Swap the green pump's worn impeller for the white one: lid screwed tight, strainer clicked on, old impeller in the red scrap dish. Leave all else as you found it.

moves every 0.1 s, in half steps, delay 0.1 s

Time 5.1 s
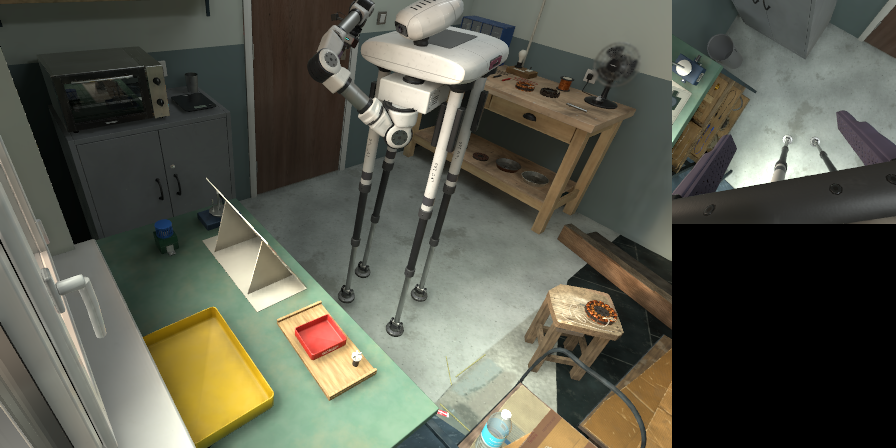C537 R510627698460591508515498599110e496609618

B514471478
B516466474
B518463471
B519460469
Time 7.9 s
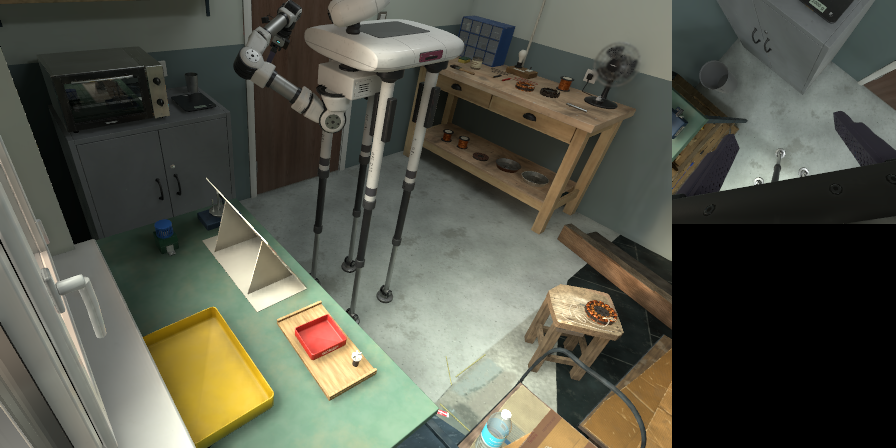C537 R434643720456590505495492600104e431622635

R402548435501468506500e509504423
R406548431501470506500e515498423
R409546425499470506496e510512433
R413548420499470506500e506526440
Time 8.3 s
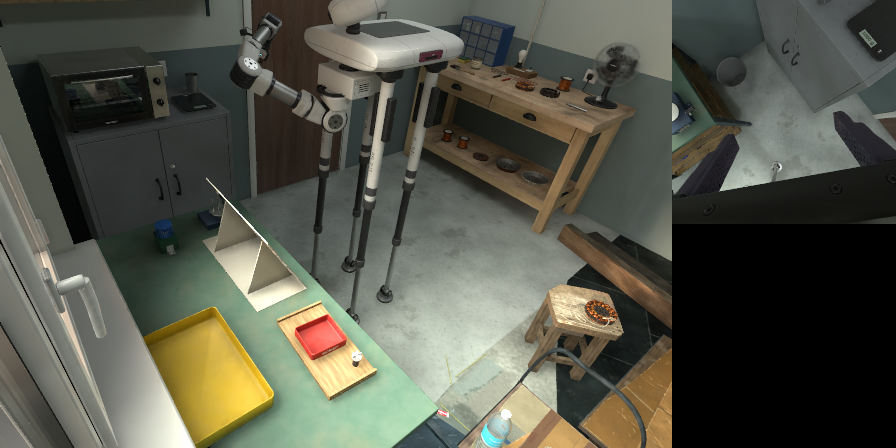C537 R413654706452588496472490595104e432624619

R415550418499470506495e508526440
R422550414497472508500e509526445
R424548411495472508500
R428550407495472508500
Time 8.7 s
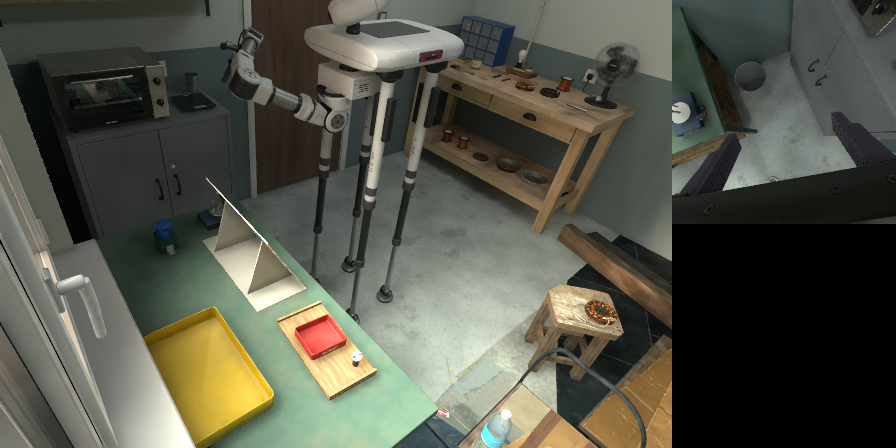C537 R395664688450585484452489587099e434630607

R433550403495474508497
R439550402495476508500
R441550400495476508500
R445550397493476505500
